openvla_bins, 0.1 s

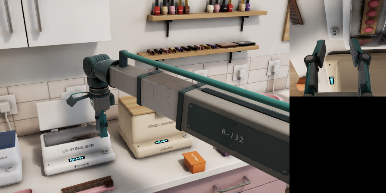R -149 115 972, 0 93 37, -38 -34 86, 44. Camera 586, 0 -93 -37

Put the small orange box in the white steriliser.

144 132 119 128 129 129 223
